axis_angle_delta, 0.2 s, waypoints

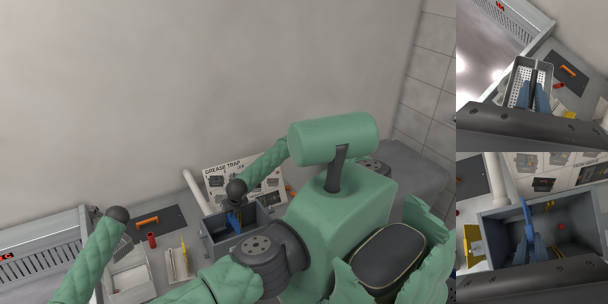R 558 -29 215, 33 -11 -94, -27 -96 1, 11. L 686 467 347, 62 8 -78, 20 -98 5, 12. Base. Camera -331 631 1304, 66 -49 -56, -63 -78 -6

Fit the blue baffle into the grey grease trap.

right position: 0.0 0.1 -2.9; rotation: 0.94 -0.34 -0.02 0.4; gripper: 0.0
left position: 0.0 0.0 0.1; rotation: 0.07 -1.00 -0.04 0.1; gripper: 0.0
base: 0.0 0.0 0.0
